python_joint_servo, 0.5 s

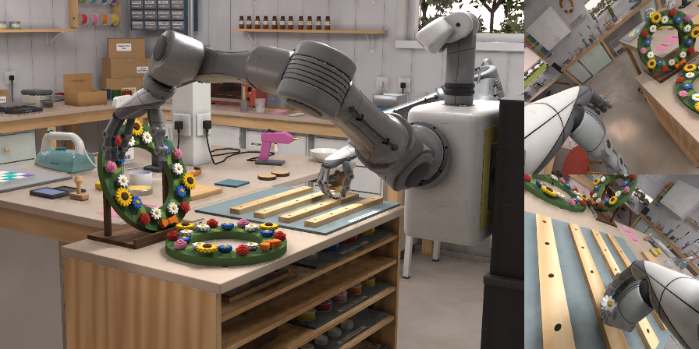R joints 67 95 -82 112 105 -32 -16, 582 -451 905, 0 0 -100, 78 63 0, 24, tips 15 29 134, 26 70 135, 7 70 135, -11 44 70. L joints 34 117 -22 120 100 -56 33, 523 496 1152, 0 0 -100, -100 0 0, 104, tips 9 10 133, 25 -112 135, 6 -113 135, -11 -113 131. Torso joints 665. Base. Camera -546 1704 1421, 53 -82 -19, -84 -54 1
right.servo_j([1.162, 1.666, -1.429, 1.946, 1.838, -0.563, -0.277])
right.gripper.move(0.024)
right.move_thumb(0.015, 0.029, 0.134)
right.move_index(0.026, 0.070, 0.135)
right.move_middle(0.007, 0.070, 0.135)
right.move_ring(-0.011, 0.044, 0.070)
left.servo_j([0.593, 2.043, -0.382, 2.094, 1.740, -0.985, 0.573])
left.gripper.move(0.104)
left.move_thumb(0.009, 0.010, 0.133)
left.move_index(0.025, -0.112, 0.135)
left.move_middle(0.006, -0.113, 0.135)
left.move_ring(-0.011, -0.113, 0.131)
torso.move(0.665)
base.move(0.000, 0.000, 0.000)

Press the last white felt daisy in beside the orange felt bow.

right.servo_j([1.221, 1.687, -1.379, 1.987, 1.829, -0.648, -0.198])
right.gripper.move(0.008)
right.move_thumb(0.017, 0.055, 0.126)
right.move_index(0.024, 0.056, 0.131)
right.move_middle(0.006, 0.057, 0.130)
right.move_ring(-0.011, 0.044, 0.064)
left.servo_j([0.593, 2.040, -0.381, 2.093, 1.738, -0.987, 0.573])
